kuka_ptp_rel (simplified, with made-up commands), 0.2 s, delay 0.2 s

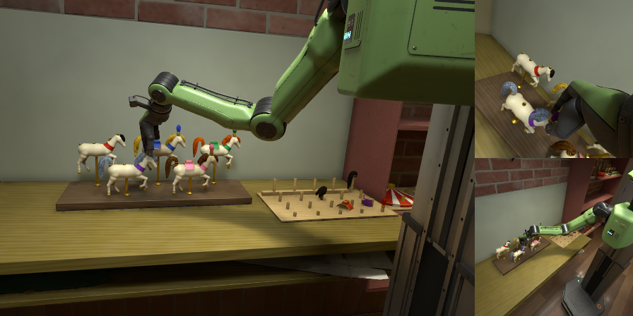R joints 22 33 83 -84 53, 549 -477 167, 1 -3 -100, 50 -87 3, 11, tips 15 28 124, 15 65 126, 7 44 67, -10 40 61. Torso joints 811. Base. Camera 280 504 412, 0 -97 -25, -100 -2 7

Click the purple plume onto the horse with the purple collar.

PTP_REL {A1 1.53, A2 1.04, A3 3.53, A4 -5.18, A5 -1.03}
GRIP(11.5)
SET_middle({middle_x 0.0, middle_y -0.3, middle_z 1.1})
SET_ring({ring_x 0.0, ring_y -0.4, ring_z 1.1})
